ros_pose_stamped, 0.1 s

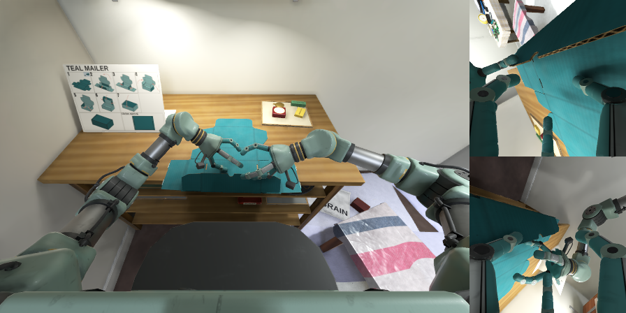R 434 -48 107, -2 87 -48, 7 48 87, 97, tips 0 -54 147, 50 29 147, -50 29 147. L 509 3 54, -13 -74 -66, -19 67 -72, 96, tips 0 53 147, 50 -29 147, -50 -29 147. Base. Head 0 50. Camera 99 -1 569, 64 0 -77, 0 -100 0
right_pose: {position: {x: 0.4337, y: -0.0476, z: 0.1066}, orientation: {x: -0.024, y: -0.861, z: -0.507, w: 0.026}}
right_gripper: {position: 0.0967}
right_thumb: {thumb_x: 0.0000, thumb_y: -0.0536, thumb_z: 0.1468}
right_index: {index_x: 0.0502, index_y: 0.0285, index_z: 0.1469}
right_middle: {middle_x: -0.0502, middle_y: 0.0285, middle_z: 0.1469}
left_pose: {position: {x: 0.5088, y: 0.0029, z: 0.0537}, orientation: {x: 0.063, y: -0.908, z: 0.403, w: 0.099}}
left_gripper: {position: 0.0962}
left_thumb: {thumb_x: 0.0000, thumb_y: 0.0528, thumb_z: 0.1466}
left_index: {index_x: 0.0501, index_y: -0.0288, index_z: 0.1470}
left_middle: {middle_x: -0.0501, middle_y: -0.0287, middle_z: 0.1470}
base: {forward: 0.0000, left: 0.0000, turn_left: 0.000}
head: {pan: -0.001, tilt: 0.871}

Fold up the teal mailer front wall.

right_pose: {position: {x: 0.4199, y: -0.0515, z: 0.1191}, orientation: {x: -0.041, y: -0.853, z: -0.519, w: 0.034}}
right_gripper: {position: 0.0998}
right_thumb: {thumb_x: 0.0000, thumb_y: -0.0580, thumb_z: 0.1468}
right_index: {index_x: 0.0505, index_y: 0.0286, index_z: 0.1469}
right_middle: {middle_x: -0.0505, middle_y: 0.0286, middle_z: 0.1469}
left_pose: {position: {x: 0.5076, y: 0.0020, z: 0.0403}, orientation: {x: 0.063, y: -0.904, z: 0.410, w: 0.099}}
left_gripper: {position: 0.1185}
left_thumb: {thumb_x: 0.0000, thumb_y: 0.0851, thumb_z: 0.1417}
left_index: {index_x: 0.0504, index_y: -0.0289, index_z: 0.1470}
left_middle: {middle_x: -0.0504, middle_y: -0.0288, middle_z: 0.1470}
base: {forward: 0.0001, left: 0.0002, turn_left: 0.000}
